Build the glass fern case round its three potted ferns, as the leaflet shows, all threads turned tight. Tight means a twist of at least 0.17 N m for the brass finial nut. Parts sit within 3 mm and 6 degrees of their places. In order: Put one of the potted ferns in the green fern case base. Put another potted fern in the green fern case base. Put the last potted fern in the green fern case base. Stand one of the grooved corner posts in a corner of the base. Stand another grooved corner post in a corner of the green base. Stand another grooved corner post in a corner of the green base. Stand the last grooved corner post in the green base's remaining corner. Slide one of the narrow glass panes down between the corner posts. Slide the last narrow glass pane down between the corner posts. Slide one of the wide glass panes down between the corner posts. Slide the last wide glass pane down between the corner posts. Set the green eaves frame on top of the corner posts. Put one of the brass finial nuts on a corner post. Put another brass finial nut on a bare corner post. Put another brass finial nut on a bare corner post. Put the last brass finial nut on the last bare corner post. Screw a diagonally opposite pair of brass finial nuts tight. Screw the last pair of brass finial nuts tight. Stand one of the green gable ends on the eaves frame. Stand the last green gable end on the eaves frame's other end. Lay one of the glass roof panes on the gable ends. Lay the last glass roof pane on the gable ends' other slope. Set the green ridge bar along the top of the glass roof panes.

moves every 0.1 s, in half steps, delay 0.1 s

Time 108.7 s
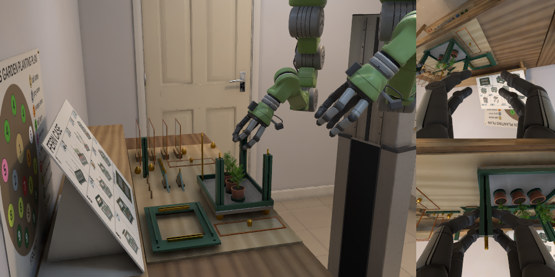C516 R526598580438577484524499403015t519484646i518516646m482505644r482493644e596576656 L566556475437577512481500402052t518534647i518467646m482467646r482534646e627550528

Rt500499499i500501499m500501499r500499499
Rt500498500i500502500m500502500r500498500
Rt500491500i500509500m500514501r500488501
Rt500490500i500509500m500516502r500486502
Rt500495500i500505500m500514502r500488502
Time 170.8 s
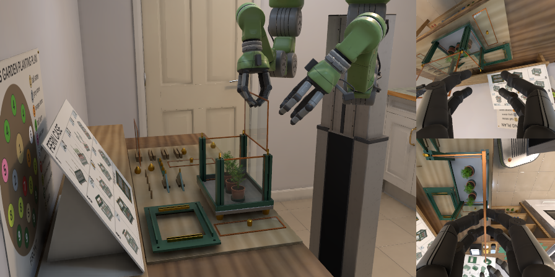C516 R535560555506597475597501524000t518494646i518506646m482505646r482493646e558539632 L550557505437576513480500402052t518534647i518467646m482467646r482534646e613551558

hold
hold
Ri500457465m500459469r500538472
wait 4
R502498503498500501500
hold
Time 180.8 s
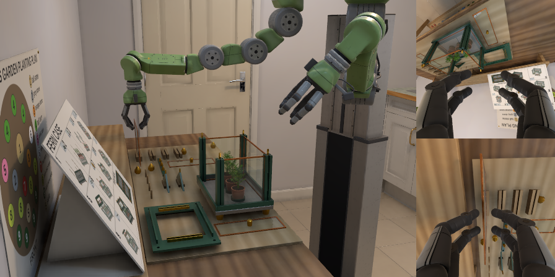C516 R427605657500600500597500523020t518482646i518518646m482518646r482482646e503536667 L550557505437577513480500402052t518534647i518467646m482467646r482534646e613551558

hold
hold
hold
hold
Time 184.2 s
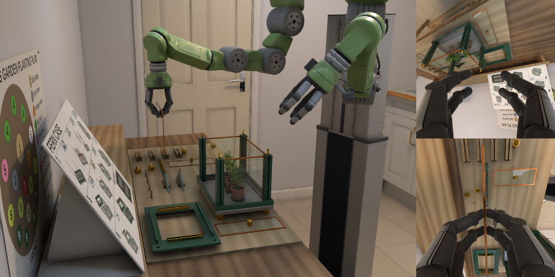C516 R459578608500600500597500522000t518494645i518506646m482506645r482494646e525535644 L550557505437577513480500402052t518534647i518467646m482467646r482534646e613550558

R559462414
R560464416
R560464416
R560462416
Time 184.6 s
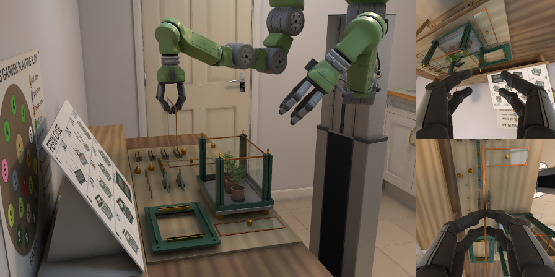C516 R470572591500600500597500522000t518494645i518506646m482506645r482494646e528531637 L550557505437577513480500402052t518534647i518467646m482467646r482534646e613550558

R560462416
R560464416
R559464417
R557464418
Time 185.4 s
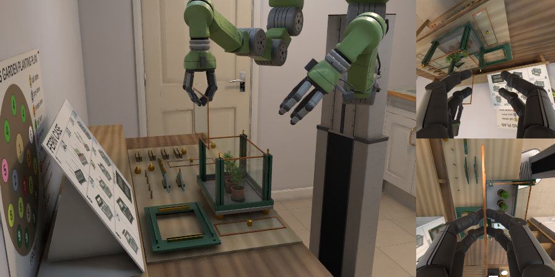C516 R496557552500600501597499522000t518494645i518506646m482506645r482494646e537515613 L550557505437577513480500402052t518534647i518467646m482467646r482534646e613550558

R525504470
R512514486
R504516499
R501510504
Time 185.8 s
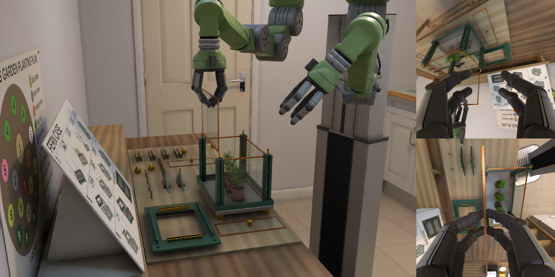C516 R501558545500600501597499522000t518494645i518506646m482506645r482494646e538516610 L550557505437576513480500402052t518534647i518467646m482467646r482534646e613550558

hold
R502498506
hold
hold
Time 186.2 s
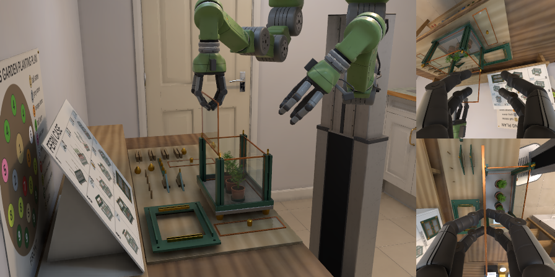C516 R500560545500600500597500522000t518494645i518506646m482506645r482494646e538518610 L550557505437577513480500402052t518534647i518467646m482467646r482534646e613550558

hold
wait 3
R500496507
hold
hold
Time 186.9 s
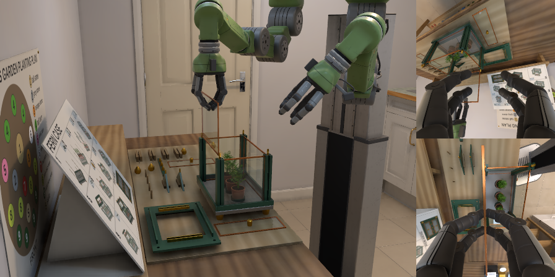C516 R500560546500600500597500522000t518494645i518506646m482506645r482494646e538518610 L550557505437576513480500402052t518534647i518467646m482467646r482534646e613550558

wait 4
R502498506501500502500
R505500507
R505502507
R505500507
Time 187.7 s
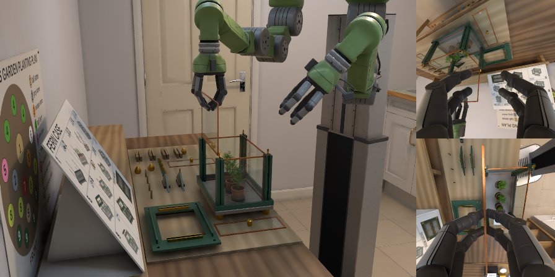C516 R500560546500600501597500522000t518494645i518506646m482506645r482494646e539518610 L550557505437577513480500402052t518534647i518467646m482467646r482534646e613550558

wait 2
Ri500461470r500539469
hold
R502498503
hold
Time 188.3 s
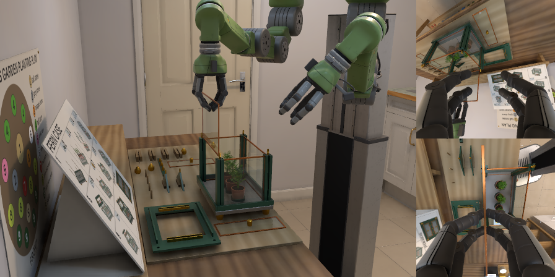C516 R501561546500600501597500522000t518494645i518506646m482506645r482494645e539519610 L550557505437577513480500402052t518534647i518467646m482467646r482534646e613550558

hold
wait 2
R501500504501498502500
R501504504
R502506506
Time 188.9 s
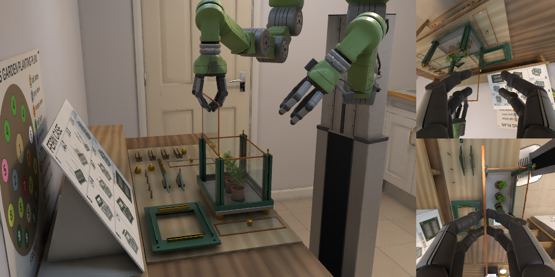C516 R501561546499600501597500523000t518494645i518506646m482506645r482494645e539519610 L550557505437576513480500402052t518534647i518467646m482467646r482534646e613550558

R502506506
R501506504
hold
hold
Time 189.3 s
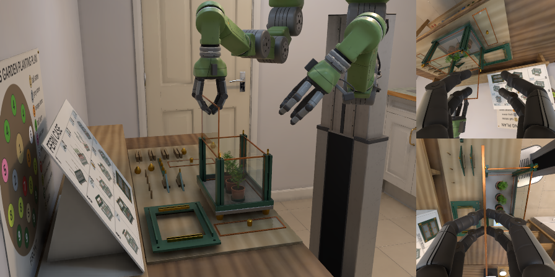C516 R500563546499600501597501523000t518494645i518506646m482506645r482494645e539520610 L550557505437576513480500402052t518534647i518467646m482467646r482534646e613550558

R503496505
hold
hold
hold
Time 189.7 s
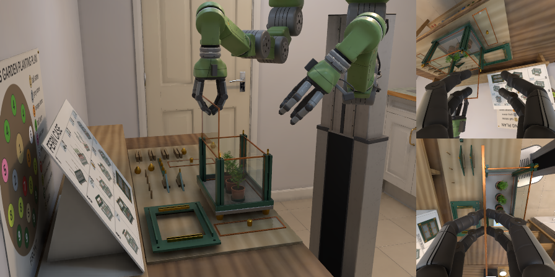C516 R501563546499600501597501523000t518494645i518506646m482506645r482494645e539520610 L550557505437576513480500402052t518534647i518467646m482467646r482534646e613550558

R501520504
R501546504
R502562506
R501564504
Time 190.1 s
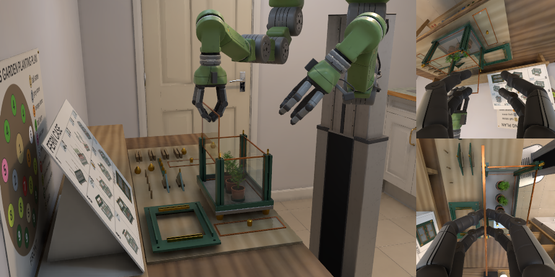C516 R501572546499600502597500523000t518494645i518506646m482506645r482494645e539526611 L550557505437576513480500402052t518534647i518467646m482467646r482534646e613550558

R501566504
R502566506
R503566505
R502564503
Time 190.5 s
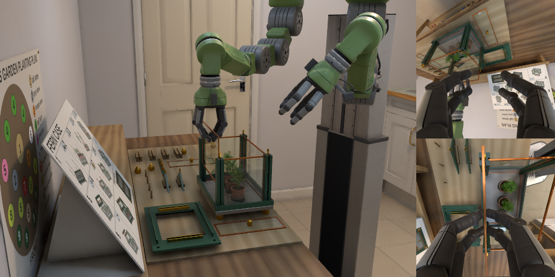C516 R501585546499600502597500523000t518494645i518506646m482506645r482494645e540533611 L550557505437577513480500402052t518534647i518467646m482467646r482534646e613550558

R501556504
R501544504
R501530504
R501518504
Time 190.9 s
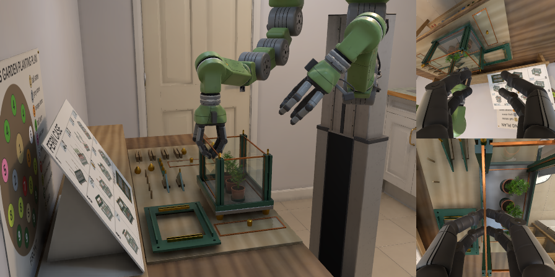C516 R500597546499600502597500523000t518494645i518506646m482506645r482494645e540539612 L550557505437577513480500402052t518534647i518467646m482467646r482534646e613550558

R503506505
hold
R501498504
hold
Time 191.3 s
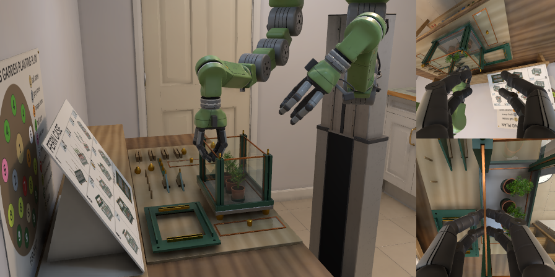C516 R501599546499600501597501523000t518494645i518506646m482506645r482494645e540540612 L550557505437576513480500402052t518534647i518467646m482467646r482534646e613550558

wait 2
Rt500515493i500478488m500478488r500522488
Rt500501500i500499500m500499500r500501500
Rt500499500i500501500m500501500r500499500
R502500503t500499500i500501500m500501500r500499500
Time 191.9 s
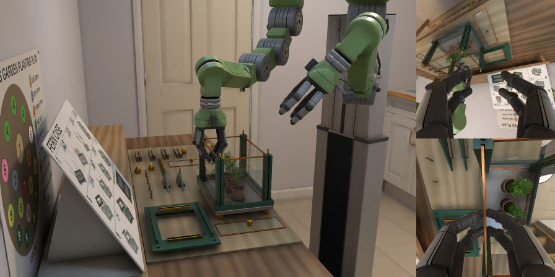C516 R500599546499600501597501523001t518492646i518508647m482508646r482491646e540540612 L550557505437576513480500402052t518534647i518467646m482467646r482534646e613550558

Rt500499499i500501499m500501499r500499499
Rt500498499i500502499m500502499r500498499
Rt500494500i500506500m500506500r500495500
Rt500494501i500506501m500506501r500494501
Rt500497501r500496501
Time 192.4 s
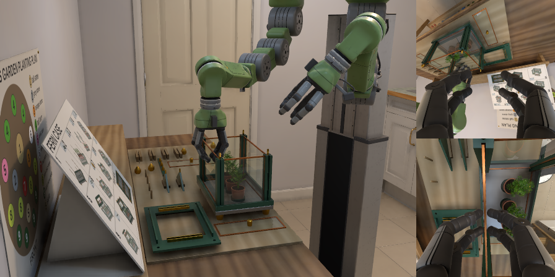C516 R500599546499600501597501523010t518486646i518513646m482513646r482487646e540540612 L550557505437577513480500402052t518534647i518467646m482467646r482534646e613550558

hold
hold
hold
R501486504
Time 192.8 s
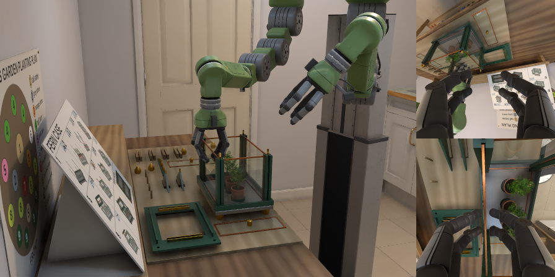C516 R501599546499600501597501523013t518486646i518515647m482514646r482486646e540540612 L550557505437576513480500402052t518534647i518467646m482467646r482534646e613550558

R501466504t500499500
R501448504
R502440506
R496444525498502501500
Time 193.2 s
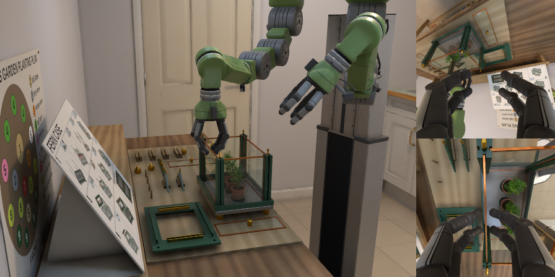C516 R500590546499600501597501523014t518485646i518515647m482515646r482486646e540537612 L550557505437576513480500402052t518534647i518467646m482467646r482534646e613550558

R487456558496504501500
R478466587494506502500
R472472603490510503500
R470474607488512504500
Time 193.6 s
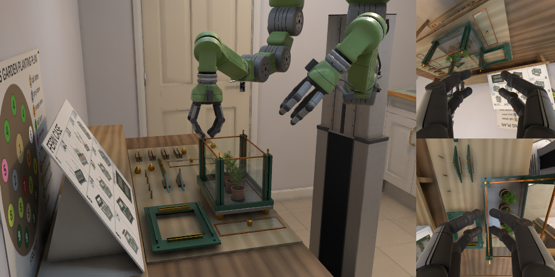C516 R496581562496600495598505518014t518485646i518515647m482515646r482486646e541544625 L550557505437576513480500402052t518534647i518467646m482467646r482534646e613550558

R472476606485514503500
R472478606483516504500e511522581
R471478604482518503500e513516581
R471476604482518503500
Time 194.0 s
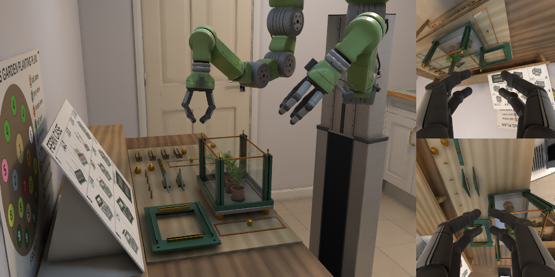C516 R489576583492598482599509506014t518485646i518515647m482515646r482486646e544550643 L550557505437576513480500402052t518534647i518467646m482467646r482534646e613550558

R470476607480518502500
R470478607480518502500
R469478605478518501500
R471478604478518501500
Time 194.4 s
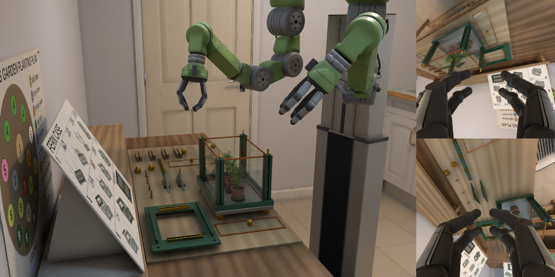C516 R484571602487594469599511492014t518485646i518515647m482515646r482486646e546555655 L550557505437576513480500402052t518534647i518467646m482467646r482534646e613550558

R472478606477518502500
R472478606477518499500
R471478604479516498500
R470478602479514498500
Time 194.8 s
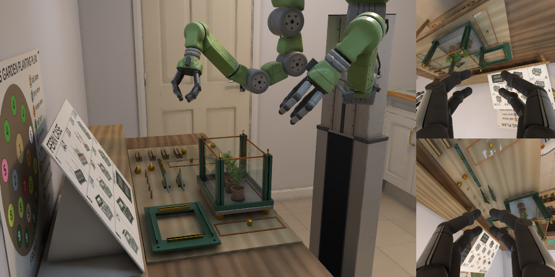C516 R477566625482587455597509477014t518485646i518515647m482515646r482486646e547559667 L550557505437576513480500402052t518534647i518467646m482467646r482534646e613550558

R470478602480514499500
R473478597482512498500
R476480588486510498500
R480484575489508498500
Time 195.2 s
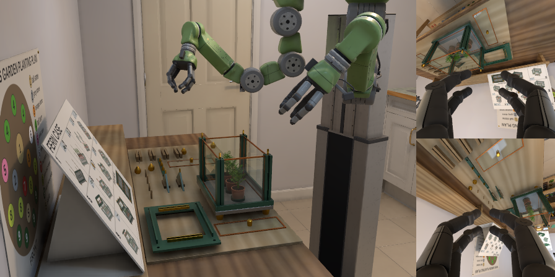C516 R470561648478579444594503466014t518485646i518515647m482515646r482486646e544559678 L550557505437576513480500402052t518534647i518467646m482467646r482534646e613550558

R485486562492506499500
R488488548494504499500
R493490535
R498494521498500501500
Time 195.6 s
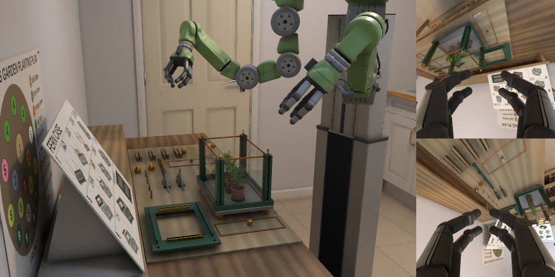C516 R467559659477577440593500464014t518485646i518515647m482515646r482486646e542556683 L550557505437577513480500402052t518534647i518467646m482467646r482534646e613550558

hold
R501498502
hold
hold
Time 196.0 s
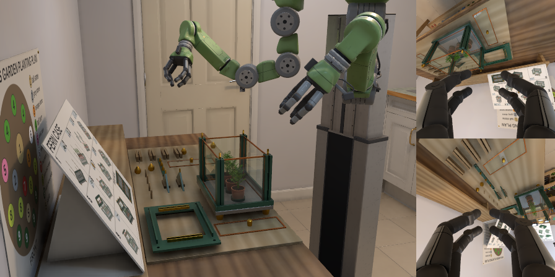C516 R466558659476576440593500464014t518485646i518515647m482515646r482486646e542556684 L550557505437577513480500402052t518534647i518467646m482467646r482534646e613550558

hold
hold
R503500498
hold
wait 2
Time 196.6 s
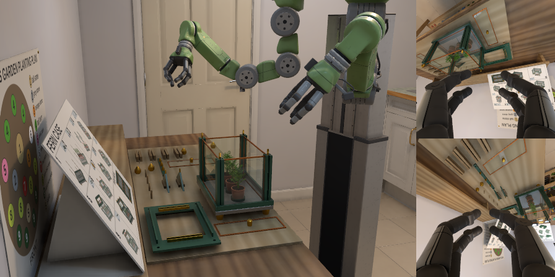C516 R466558659476576440593500464014t518485646i518515647m482515646r482486646e542556684 L550557505437577513480500402052t518534647i518467646m482467646r482534646e613550558

B500502499
B501508495
B503518490
B506529485
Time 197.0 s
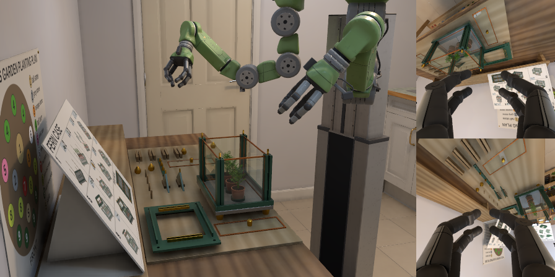C516 R467559659476576440593500462014t518485646i518515647m482515646r482486646e544556681 L549556504437577513479499402052t518534647i518467646m482467646r482534646e613551554

B507539480
B508547476
B510553473
B511557470
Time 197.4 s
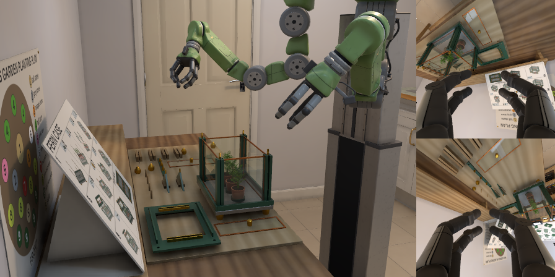C516 R475558649471576442590501456014t518485646i518515647m482515646r482486646e552557667 L546557489438576518472500404052t518534647i518467646m482467646r482534646e612550536

B511559469
B511559469
B511557470
B511554472
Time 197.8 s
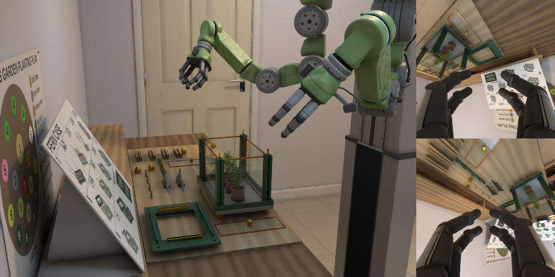C516 R484558638466576445585501448014t518485646i518515647m482515646r482486646e562556649 L539557471440577524463500407052t518534647i518467646m482467646r482534646e610550512

B510549475
B508542478
B506533482
B504523488
